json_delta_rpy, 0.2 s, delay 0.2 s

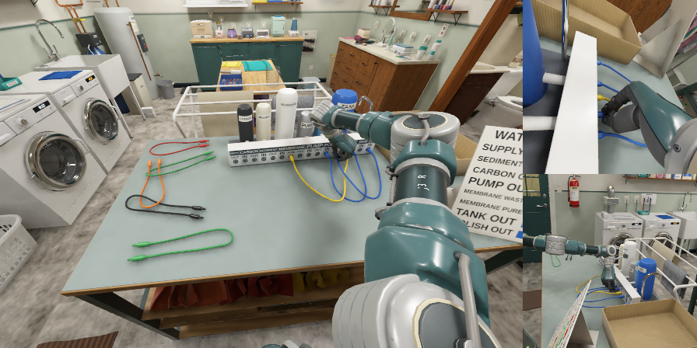R 432 -671 898, 11 -12 -99, -79 -61 -1, 0, tips 15 36 125, 24 51 126, 6 52 127, -10 43 56, -22 42 51. Base. Head -36 43. Camera 115 -53 1380, 59 -43 -68, -59 -81 0

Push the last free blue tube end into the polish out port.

{"arm": {"position": {"x": -0.1, "y": 0.0, "z": 1.6}}, "base": {"forward": 0.2, "left": -0.2, "turn_left": 0.1}}
